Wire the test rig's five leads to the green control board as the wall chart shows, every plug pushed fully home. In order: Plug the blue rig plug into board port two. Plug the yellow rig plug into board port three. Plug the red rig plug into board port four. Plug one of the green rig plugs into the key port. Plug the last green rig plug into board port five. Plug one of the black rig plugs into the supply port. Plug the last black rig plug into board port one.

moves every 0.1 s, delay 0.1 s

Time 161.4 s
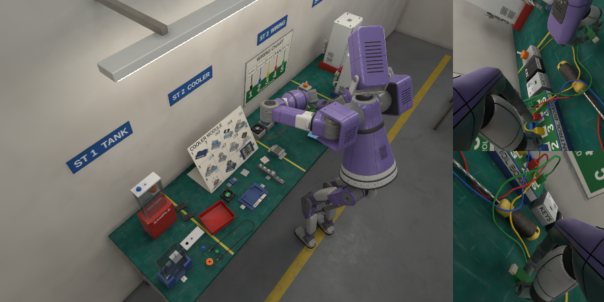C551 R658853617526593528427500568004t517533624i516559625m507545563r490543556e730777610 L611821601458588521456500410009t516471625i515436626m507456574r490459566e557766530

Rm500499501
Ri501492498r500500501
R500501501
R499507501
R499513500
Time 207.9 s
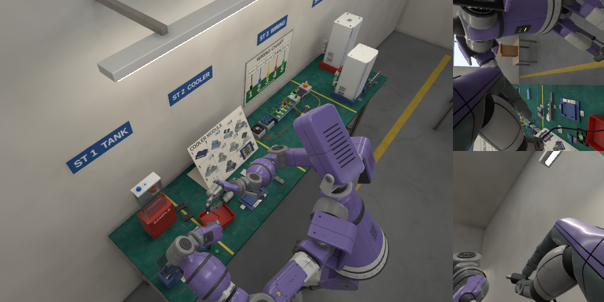C551 R489735384435511425465408517002t517534625i516557626m506545563r490543557e564784473 L489767375487571570402500482017t515475625i515431626m507456574r490459566e528749301

R495444498503500518500t501510497i502490496r500500499e485485484
R496445499502500514500t500508498i501493498e485476489
R497446499500500508500t500509497i501491497e485465497
R499446500500500504500i501492497e487455503
R500447500t500507498i501493498e490450506
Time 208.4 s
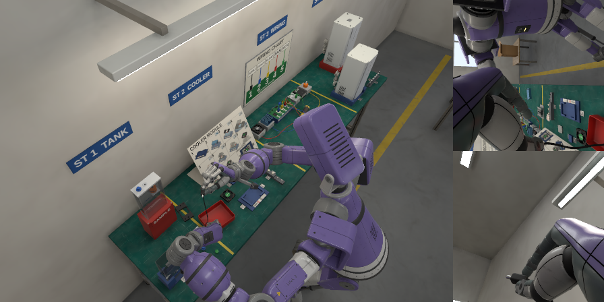C551 R487706383434500425484402513002t517534624i516557625m506545563r490543556e556769469 L489767375487571570402500482017t515475625i515431626m507456574r490459566e528749302

R501448501e493449505
R500453501e496453503
R500456501e498458500
R500459500e501461500
R500464500
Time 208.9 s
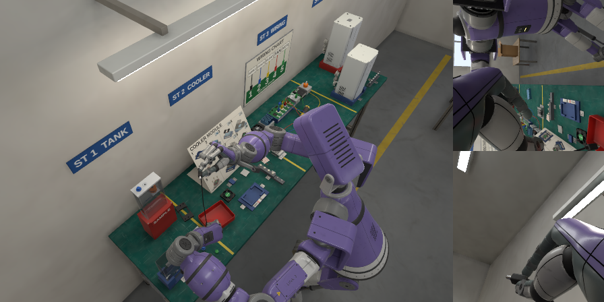C551 R487681383434500425484402513002t517534625i516557626m506545563r490543556e554745470 L489767375487571570402500482017t515475625i515431626m507456574r490459566e528749302

R500469500
R500472500
R500476500
R500481500
R501484500
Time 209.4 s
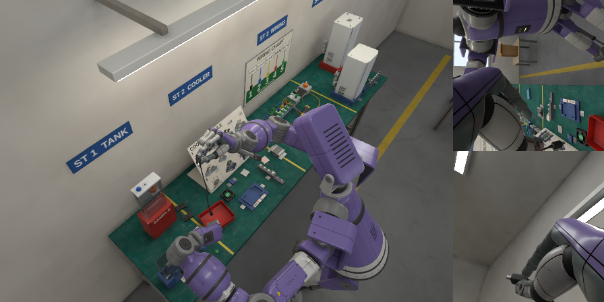C551 R487668383434500425484402513002t517534625i516557626m506545563r490543556e556732469 L489767375487571570402500482017t515475625i515431626m507456574r490459566e528749302

R500488500
R500492500
R500496501
hold
R500500500
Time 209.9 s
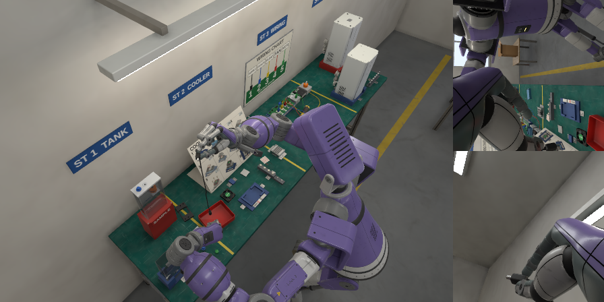C551 R487664383434500425484402513002t517534625i516557626m506545563r490543556e556729468 L489767375487571570402500482017t515475625i515431626m507456574r490459566e528749301

hold
hold
hold
hold
hold
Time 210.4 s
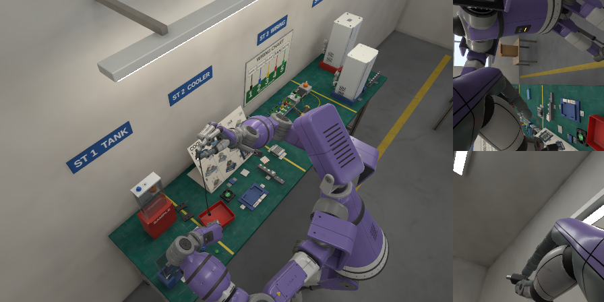C551 R487664383434500425485402513002t517534625i516557626m506545563r490543556e556729468 L489767375487571570402500482017t515475625i515431626m507456574r490459566e528749301

hold
hold
hold
hold
hold
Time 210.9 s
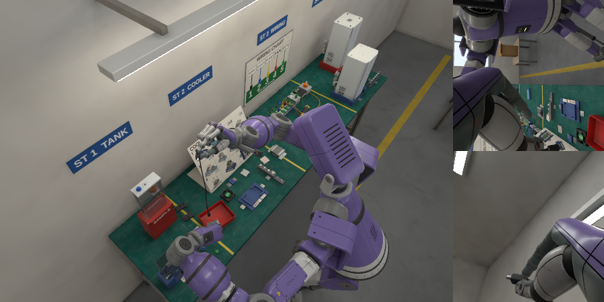C551 R487664383434500425485402513002t517534625i516557626m506545563r490543556e556729468 L489767375487571570402500482017t515475625i515431626m507456574r490459566e528749301

hold
hold
L503506509500493501500
L507511519500487501500
L507516528501486501500
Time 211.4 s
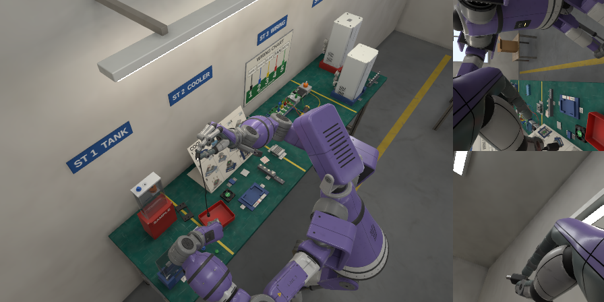C551 R487664383434500425484402513002t517534625i516557626m506545563r490543556e556729468 L490769379480571568404499473017t515475625i515431626m507456574r490459566e530750299

L502518531501488501500
L498517529501491501500e497501503
L496514523501494501500e495499505
L498507513501497501500
hold
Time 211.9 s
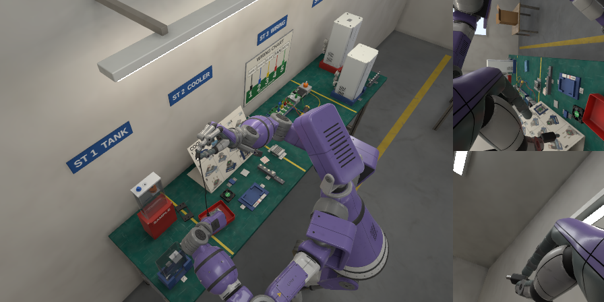C551 R487664383434500425485402513002t517534625i516557626m506545563r490543556e556729468 L489776391470569565408498460017t515475625i515431626m507456574r490459566e530750300

hold
L500500500
L499501501
Ri501492497r500500501 L495508507499500500500
L491516512
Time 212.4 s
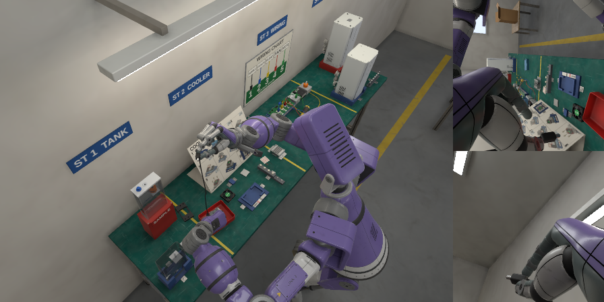C551 R487664383434500425485402513002t517534625i516557626m506545563r490543556e556729468 L489777392469569565409498460017t515475625i515431626m507456574r490459566e529751301

L491518514
L492515512500501500500
L496507508
hold
hold
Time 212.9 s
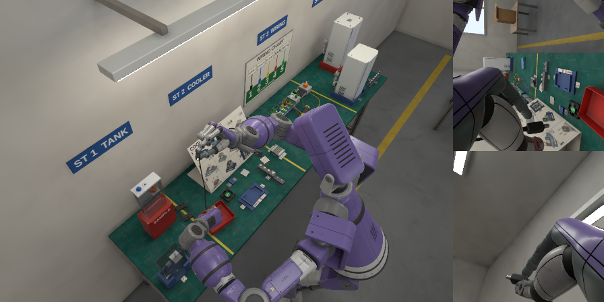C551 R487664383434500425485402513002t517534625i516556625m506545563r490543557e556729468 L486783397470570565408498461017t515475625i515431626m507456574r490459566e525753305

hold
hold
hold
Lt500495500i500504500
Lt500493500i500506500
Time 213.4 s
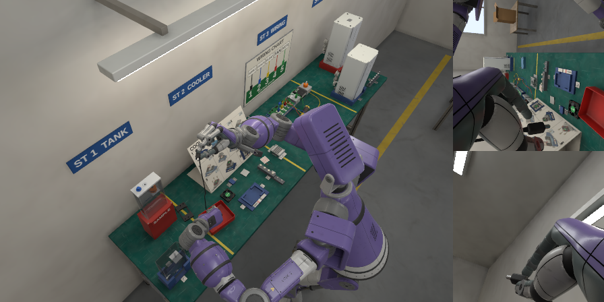C551 R487664383434500425485402513002t517534625i516556625m506545563r490543557e556729468 L486783397470570565408498461016t515475625i515431626m507456574r490459566e525753305

Li500506500
Lt499495500i500507500
Lt499495500i500507500
Lt500495500i501507500
Lt500495500i501507500
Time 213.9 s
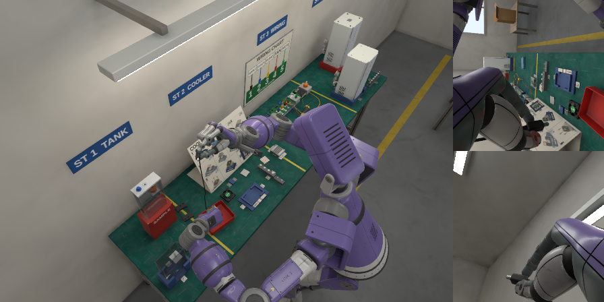C551 R487664383434500425485402513002t517534625i516556625m506545563r490543557e556729468 L486783397470570565408498461003t515466625i516441626m507456574r490459566e525753305

Lt501496499i501505499
Lt501488497i502513496m500500499r500500498
Lt502481494i503520493m500500497r500500497
Lt502479493i504521492
Lm500500497r500500497
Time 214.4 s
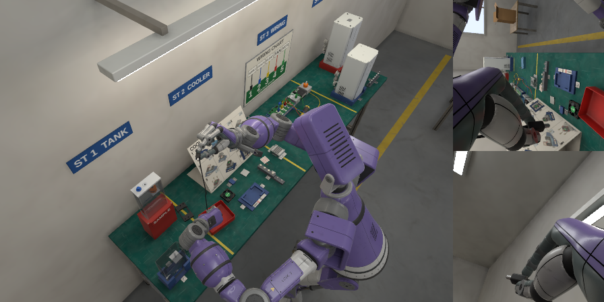C551 R487664383434500425485402513002t517534625i516556625m506545563r490543557e556729468 L486783397470570565408498461000t515465625i517444627m507456571r490459563e525753305

Li502521491m500500497r500500497
Lm500500497
Li494517492m500500497r500500497
hold
Li496518492m500500497r500499497
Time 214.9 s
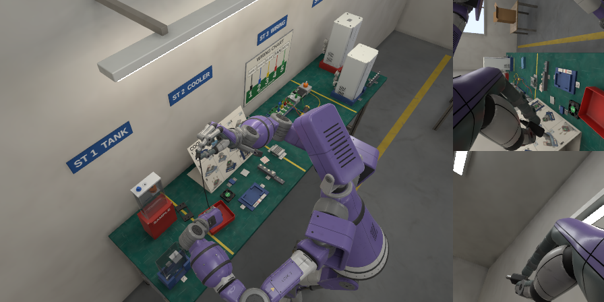C551 R487664383434500425485402513002t517534625i516556625m506545563r490543557e556729468 L486783397470570565408498461000t509463624i521445626m507456567r490459559e525753305

hold
Lt508481494m500500497r500499498
hold
hold
Lm500499499r500499499
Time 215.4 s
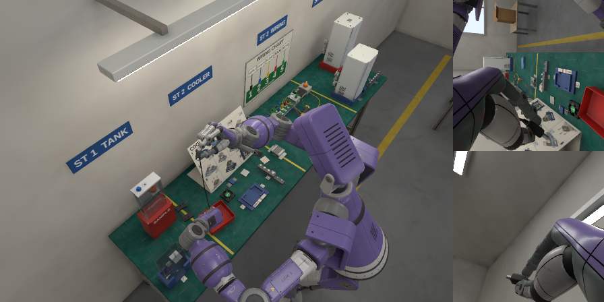C551 R487664383434500425485402513002t517534625i516556625m506545563r490543557e556729468 L486783397470570565408498461000t508461624i525447626m507456564r490458557e525753305

hold
hold
Lt508486495i494516493
Lt507498499i493505497m500501505r500502504
Lt508511501i494492499m500499507r500501505
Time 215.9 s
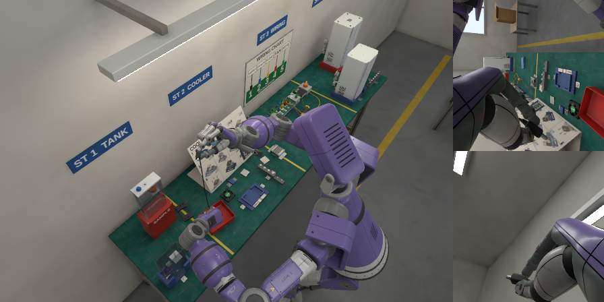C551 R487664383434500425485402513002t516534625i516556625m506545563r490543557e556729468 L486783397470570565408498461000t507464624i516445626m507456564r490458557e525753305

Lt508513500i498485499m500501510r500503507
Lt505512499i498484499r500501507
Lt502508500
Lt501502500i500497500
hold
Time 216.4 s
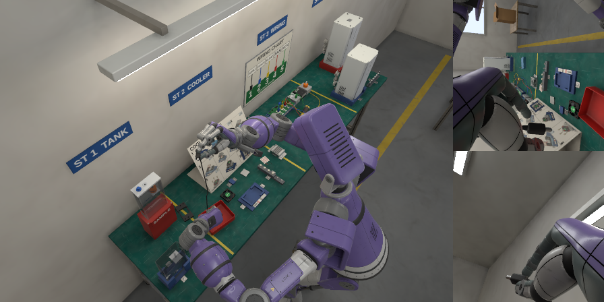C551 R487664383434500425485402513002t517534625i516556625m506545563r490543557e556729468 L486783397470570565408498461020t516477624i515428625m507457574r490460566e525753305

Lt499499500
hold
hold
hold
hold
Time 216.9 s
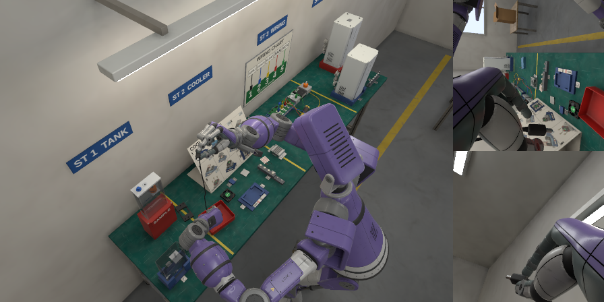C551 R487664383434500425485402513002t517534625i516556625m506545563r490543557e556729468 L486783397470570565408498461019t515477624i515429625m507457574r490460566e525753305

hold
L501499499
L502497496
L503493493
L504490491
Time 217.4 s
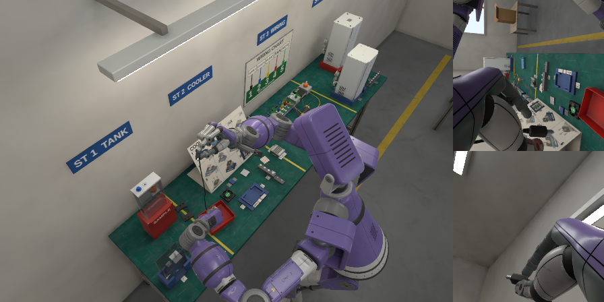C551 R487664383434500425485402513002t517534625i516556625m506545563r490543557e556729468 L486782395470570565408498461019t515477624i515429625m507457574r490460566e526752304

L504489490
L504490491
L503493494
hold
L500499499
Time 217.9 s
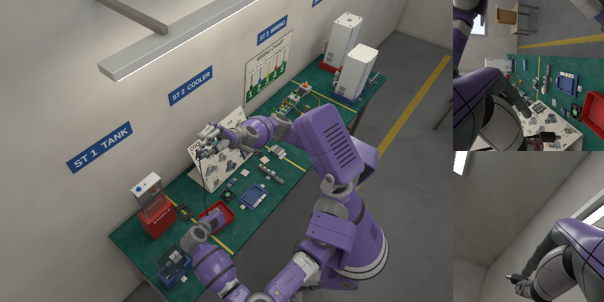C551 R487664383434500425485402513002t517534625i516556625m506545563r490543557e556729468 L488778392470570565408497461019t515477624i515429625m507457574r490460566e528751301

hold
hold
L499502501497500505500
L498504502493500510500
L497506504491501513500
L497508505492501512500
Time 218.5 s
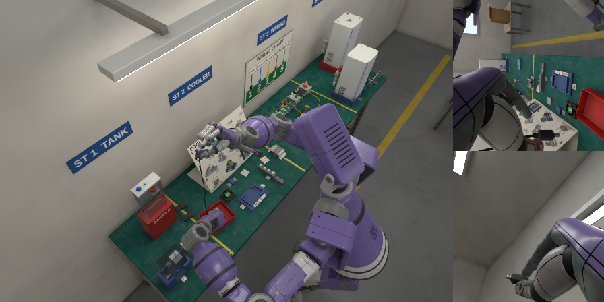C551 R487664383434500425485402513002t517534625i516556625m506545563r490543557e556729468 L487779392464571561409487461019t515477624i515429625m507457574r490460566e528751302

L495510507495500508500
L494511508
L496508506499500501500
L498503502
hold
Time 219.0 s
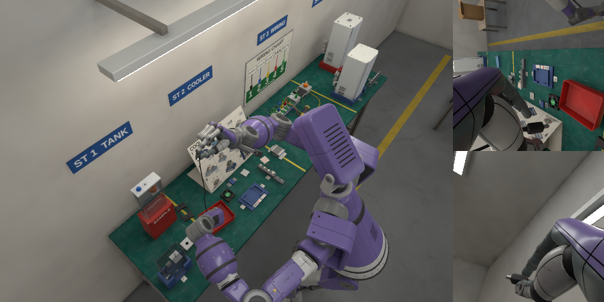C551 R487664383434500425484402513002t517534625i516556625m506545563r490543557e556729468 L485783395457571557410475463019t515477624i515429625m507457574r490460566e526751304

hold
L500502500
L500503501
hold
hold
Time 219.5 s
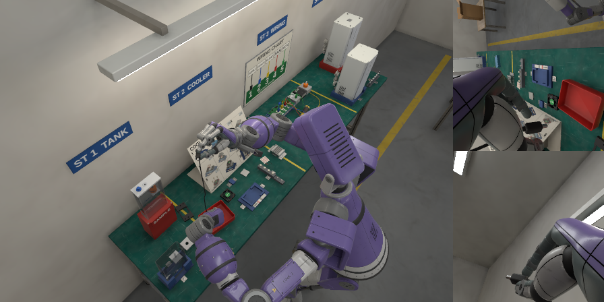C551 R487664383434500425485402513002t517534625i516556625m506545563r490543557e556729468 L485784395457571557410475463019t515477624i515429625m507457574r490460566e526751304

hold
Lt501496500i500504500
hold
Lt500496500i500504500
Lt500496500i500504500
Li500504500
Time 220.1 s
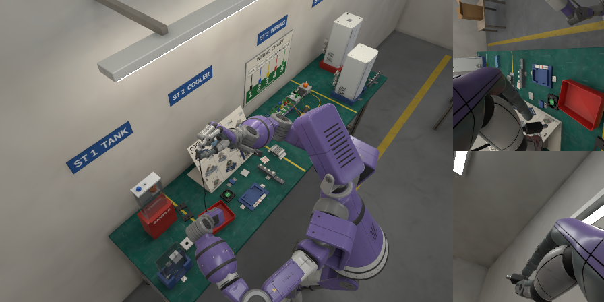C551 R487664383434500425485402513002t517534625i516556625m506545563r490543557e556729468 L485784395457571557410475463013t515473624i515433625m507457574r490460566e526751304

Lt500497500i500504500
Lt500497500i500504500
Lt500497500i500504500
Lt499496500i500504500
Li500504500
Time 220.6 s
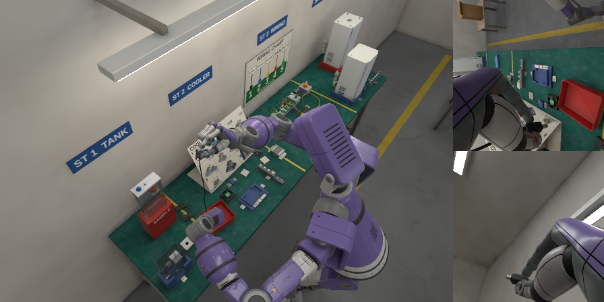C551 R487664383434500425485402513002t517534625i516556625m506545563r490543557e556729468 L485784395457571557410475463004t515467624i516440625m507457574r490460566e526751304

Lt500496500i501504500
Lt501500500i500502500
Lt501494498i501506498r500500499
Lt501488496i502512495m500500497r500500497
Lt502483494i503516493
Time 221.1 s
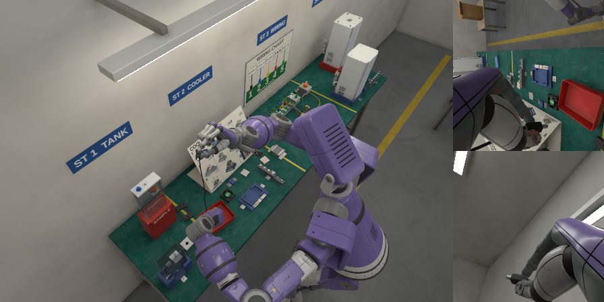C551 R487664383434500425485402513002t517534625i516556625m506545563r490543557e556729468 L485784395457571557410475463001t515465624i516443625m507457573r490460565e526751304

Lt501484494m500500497r500500497
Rt501508498i501493498 Lt501483494m500500497r500500497
Lm500500497
Lt502484495m500500497r500500497
hold
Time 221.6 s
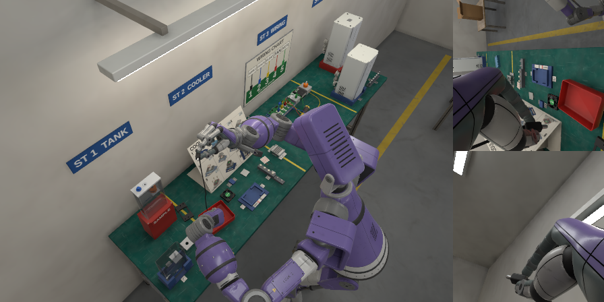C551 R487664383434500425485402513002t517534625i516557626m506545563r490543557e556729468 L485784395457571557410475463000t514465624i516443625m507456569r490460561e526751304

Lm500500497r500499497
hold
hold
Lm500500497r500499498
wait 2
Lm500499499r500499499
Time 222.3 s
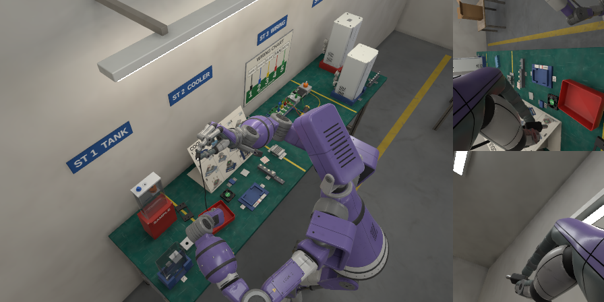C551 R487664383434500425485402513002t517534625i516557626m506545563r490543557e556729468 L485784395457571557410475463000t515464624i516443625m507455563r490457556e526751304

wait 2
B500499500
B501497498
B502494497
B503490495
B503487493
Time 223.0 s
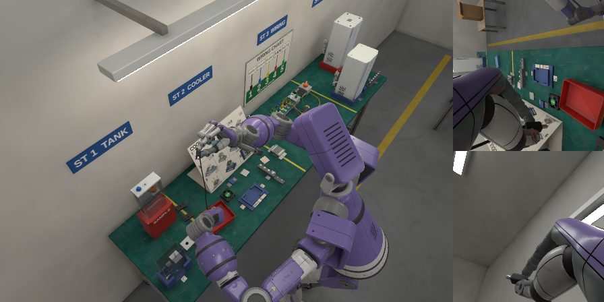C551 R487664385434500425485402513002t517534625i516557626m506545563r490543557e557729469 L485784397458570557410475464000t515464624i516443625m507455563r490457555e525751306

B504484491
B505481490
B506477489
L500500501 B506475488
B507473486
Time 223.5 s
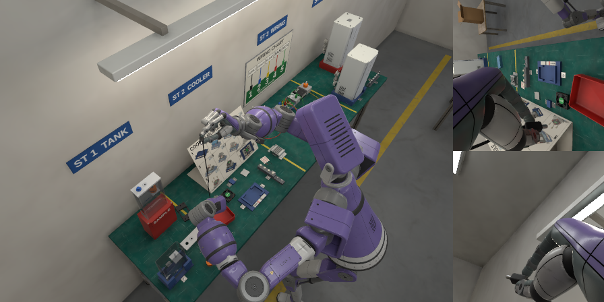C551 R489664402431500428485402514002t517534625i516557626m506545563r490543557e563729483 L488784414460571558409475467000t515464624i516443625m507455563r490457555e525751321

Lt503484494 B507470484
B508468483
B508465482
B509464482
B509462481
